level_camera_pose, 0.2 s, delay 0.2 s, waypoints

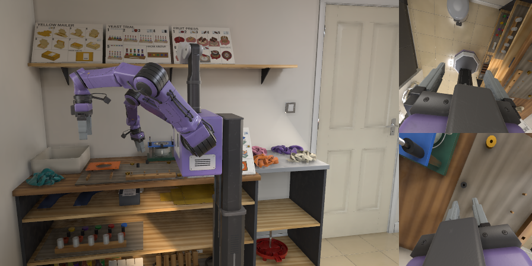R -386 453 1926, 18 97 18, 70 0 -71, 33. L -447 209 1159, 0 100 0, -18 0 98, 94. Base. Camera 1417, 0 17 98, 100 0 0
R404613731518597518570500429033 L388552540500600500482500598094 B500500500

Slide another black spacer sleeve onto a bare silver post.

R400624720525594524570500429033
